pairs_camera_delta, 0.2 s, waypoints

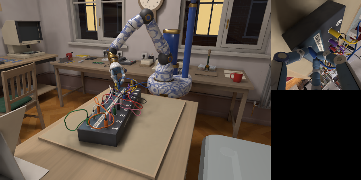R -102 -42 1131, 24 88 -40, 25 -45 -85, 16, tips 0 -27 147, 8 6 145, -10 7 146. Base. Camera 478, 1 -93 -36

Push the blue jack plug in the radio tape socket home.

position x=-1 y=+0 z=+4 rotation rx=+0.7 ry=+0.2 rz=+0.0 grip=-3 thumb thumb_x=+0 thumb_y=+4 thumb_z=+0 index index_x=+9 index_y=+2 index_z=+0 middle middle_x=-10 middle_y=+5 middle_z=+1 | base forward=+0 left=+0 turn_left=+0.0
